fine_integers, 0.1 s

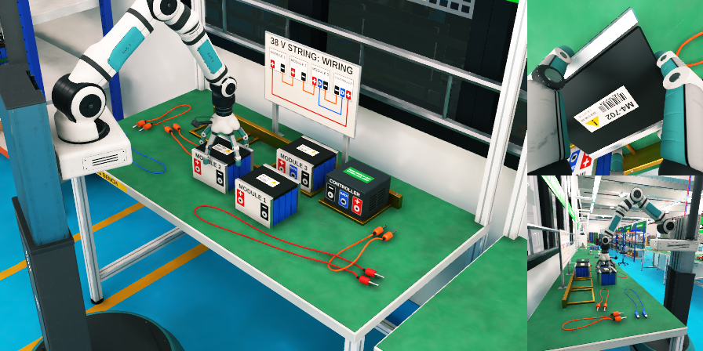R 553 142 102, 0 1 -100, 92 38 1, 140, tips 0 -92 145, 82 -26 147, 37 61 150, -38 60 150, -90 -30 143. Base. Camera -282 -1837 1394, 37 75 -54, 90 -44 1
55276,14224,10181,-17395,-26098,-162,13989,0,-9169,14478,8164,-2582,14652,3693,6083,14980,-3817,5985,14994,-8987,-2961,14289,0,0,0

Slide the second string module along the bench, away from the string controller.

55820,19146,9993,-18067,-25742,-56,12474,0,-6442,15189,5547,-1853,15132,2659,3651,15040,-2684,3662,15038,-5492,-1821,15166,28,39,3
